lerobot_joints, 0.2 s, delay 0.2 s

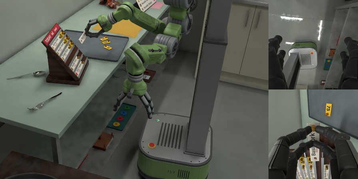R joints -36 -9 29 102 130 85 5, 565 28 146, 83 9 -56, -56 -1 -83, 4, tips 18 -9 146, 18 11 146, -18 5 145, -18 -5 145. L joints 75 -21 81 54 119 149 -140, 186 583 90, 0 0 -100, 100 -8 0, 126, tips 18 74 147, 18 -74 147, -18 -74 147, -18 74 147. Torso joints 648. Base. Camera -12 1671 927, 15 -82 -56, -98 -21 4
{"right_j1.pos": -36.0, "right_j2.pos": -9.0, "right_j3.pos": 28.8, "right_j4.pos": 102.3, "right_j5.pos": 129.9, "right_j6.pos": 84.8, "right_j7.pos": 4.9, "right_grip.pos": 3, "right_thumb_x.pos": 18.0, "right_thumb_y.pos": -9.0, "right_thumb_z.pos": 146.0, "right_index_x.pos": 18.4, "right_index_y.pos": 11.0, "right_index_z.pos": 146.1, "right_middle_x.pos": -18.4, "right_middle_y.pos": 5.0, "right_middle_z.pos": 145.3, "right_ring_x.pos": -18.4, "right_ring_y.pos": -5.1, "right_ring_z.pos": 145.3, "left_j1.pos": 74.7, "left_j2.pos": -20.9, "left_j3.pos": 80.6, "left_j4.pos": 53.5, "left_j5.pos": 119.4, "left_j6.pos": 148.6, "left_j7.pos": -139.9, "left_grip.pos": 100, "left_thumb_x.pos": 18.4, "left_thumb_y.pos": 74.0, "left_thumb_z.pos": 146.6, "left_index_x.pos": 18.4, "left_index_y.pos": -74.1, "left_index_z.pos": 146.5, "left_middle_x.pos": -18.4, "left_middle_y.pos": -74.1, "left_middle_z.pos": 146.5, "left_ring_x.pos": -18.4, "left_ring_y.pos": 74.1, "left_ring_z.pos": 146.5, "t1.pos": 648.1, "forward.pos": 0.0, "left.pos": 0.0, "turn_left.pos": 0.0}

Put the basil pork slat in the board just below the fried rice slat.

{"right_j1.pos": -37.0, "right_j2.pos": -8.9, "right_j3.pos": 28.1, "right_j4.pos": 101.8, "right_j5.pos": 128.9, "right_j6.pos": 82.2, "right_j7.pos": 4.7, "right_grip.pos": 0, "right_thumb_x.pos": 18.1, "right_thumb_y.pos": 7.3, "right_thumb_z.pos": 137.3, "right_index_x.pos": 18.4, "right_index_y.pos": -15.0, "right_index_z.pos": 132.1, "right_middle_x.pos": -18.4, "right_middle_y.pos": -17.1, "right_middle_z.pos": 132.6, "right_ring_x.pos": -18.4, "right_ring_y.pos": 17.1, "right_ring_z.pos": 132.5, "left_j1.pos": 74.7, "left_j2.pos": -21.0, "left_j3.pos": 80.6, "left_j4.pos": 53.6, "left_j5.pos": 119.4, "left_j6.pos": 148.6, "left_j7.pos": -139.9, "left_grip.pos": 100, "left_thumb_x.pos": 18.4, "left_thumb_y.pos": 74.0, "left_thumb_z.pos": 146.6, "left_index_x.pos": 18.4, "left_index_y.pos": -74.1, "left_index_z.pos": 146.5, "left_middle_x.pos": -18.4, "left_middle_y.pos": -74.1, "left_middle_z.pos": 146.5, "left_ring_x.pos": -18.4, "left_ring_y.pos": 74.1, "left_ring_z.pos": 146.5, "t1.pos": 648.1, "forward.pos": 0.1, "left.pos": 0.1, "turn_left.pos": 0.0}
